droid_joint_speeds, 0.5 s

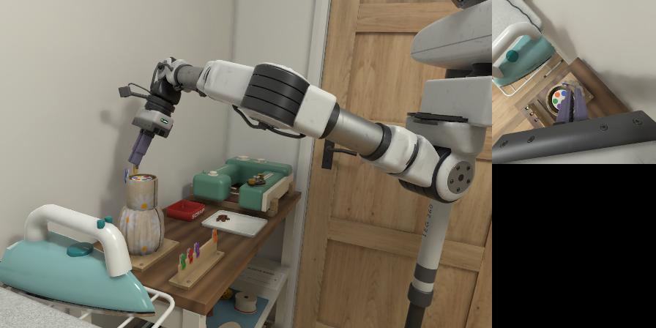R joints -20 109 91 77 96 95 -94, 868 -143 228, 34 26 -91, 62 -78 1, 4. Torso joints 620. Camera 618 629 401, -2 -98 -21, -100 0 7

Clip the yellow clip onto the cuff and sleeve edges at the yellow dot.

[0.01, 0.01, 0.00, -0.01, -0.01, 0.00, 0.01, 0.97, -0.001]
